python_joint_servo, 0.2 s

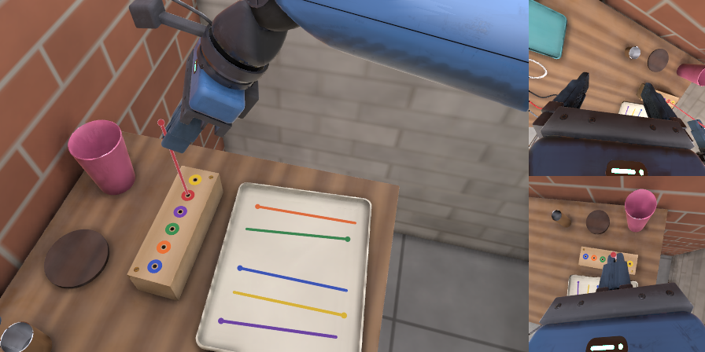R joints -26 41 46 24 -60 136, 659 155 172, 25 51 -82, 89 -45 -1, 3. L joints 28 8 108 4 -103 -149, 480 409 199, 25 6 -97, 82 -55 18, 94. Torso joints 832. Camera 297 212 556, 54 -25 -80, -48 -88 -5
right.servo_j([-0.456, 0.720, 0.797, 0.415, -1.051, 2.371])
right.gripper.move(0.003)
left.servo_j([0.482, 0.147, 1.894, 0.067, -1.795, -2.602])
left.gripper.move(0.094)
torso.move(0.832)

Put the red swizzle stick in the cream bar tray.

right.servo_j([-0.456, 0.712, 0.851, 0.406, -1.095, 2.391])
right.gripper.move(0.000)
